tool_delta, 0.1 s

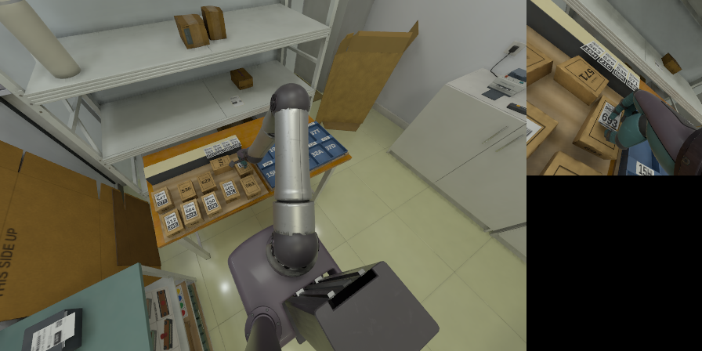R -113 790 608, -4 100 6, -49 -7 87, 11, tips 15 27 125, 17 62 125, 6 43 74, -9 40 66, -22 39 59. Base. Camera 1619, 0 83 56, 100 0 0

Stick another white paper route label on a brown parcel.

R500500500500500500509t499491499i503501500m500500500r500500500l500500499 B500500500
